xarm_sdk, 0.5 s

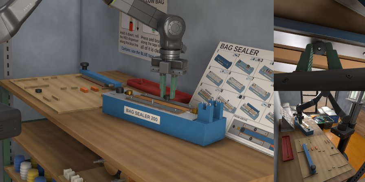R 548 -400 101, 0 0 -100, 25 -97 0, 23. Base. Camera -607 -1275 461, 73 64 -24, 67 -75 4
arm.set_servo_cartesian([548.1, -399.8, 101.0, 180.0, 0.1, 14.3])
arm.set_gripper_position(179)
base.move(0.0, 0.0, 0.0)

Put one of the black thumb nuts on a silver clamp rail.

arm.set_servo_cartesian([547.2, -399.3, 99.9, 180.1, 0.1, -19.1])
arm.set_gripper_position(295)
base.move(0.1, 0.0, 0.0)
